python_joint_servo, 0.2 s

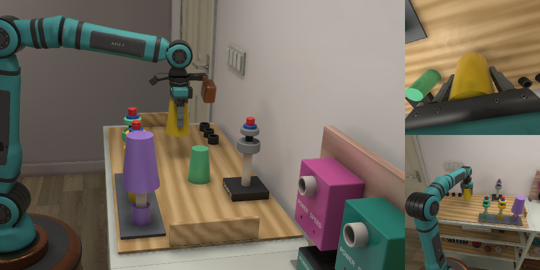R joints -22 1 98 0 81 -8, 622 228 967, 0 1 -100, -50 86 1, 75. Base. Camera 1163 -1150 1436, -29 90 -33, 95 32 4
arm.servo_j([-0.384, 0.014, 1.713, 0.006, 1.410, -0.145])
arm.gripper.move(0.075)
base.move(0.000, 0.000, 0.000)

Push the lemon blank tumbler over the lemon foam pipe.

arm.servo_j([-0.301, -0.012, 1.648, 0.002, 1.503, -0.227])
arm.gripper.move(0.066)
